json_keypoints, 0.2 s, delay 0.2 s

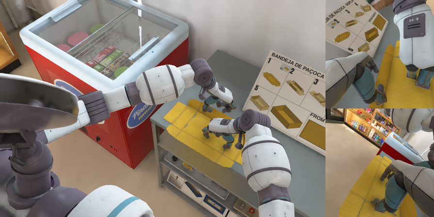R 703 -191 18, 1 4 -100, 14 99 4, 42, tips 19 16 149, 22 103 152, 9 54 93. L 828 -133 47, -7 12 -99, -54 83 14, 26, tips 24 -26 134, 25 -91 134, 8 -54 93. Base. Camera 8 -383 1122, 52 34 -78, 50 -86 -4
{"right": {"points": [701.2, -195.7, 137.5, 698.2, -222.1, 16.5, 706.9, -160.7, 18.8], "thumb": [19.3, 16.2, 148.8], "index": [22.4, 102.9, 151.6], "middle": [8.7, 54.5, 92.9]}, "left": {"points": [836.9, -148.1, 166.2, 815.6, -114.1, 50.8, 840.3, -152.5, 44.2], "thumb": [24.2, -26.1, 133.6], "index": [24.8, -90.8, 133.8], "middle": [8.4, -54.4, 93.1]}, "base": [0.0, 0.0, 0.000]}

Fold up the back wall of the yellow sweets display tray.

{"right": {"points": [702.0, -194.3, 125.3, 699.3, -216.8, 5.3, 705.9, -171.2, 5.4], "thumb": [16.9, 24.3, 146.8], "index": [22.3, 93.4, 151.7], "middle": [8.7, 54.4, 92.7]}, "left": {"points": [884.0, -151.0, 151.6, 854.4, -104.6, 42.7, 877.1, -140.9, 30.2], "thumb": [24.1, -25.9, 133.6], "index": [24.7, -89.2, 134.9], "middle": [7.9, -54.4, 92.7]}, "base": [-0.3, 0.1, 0.000]}
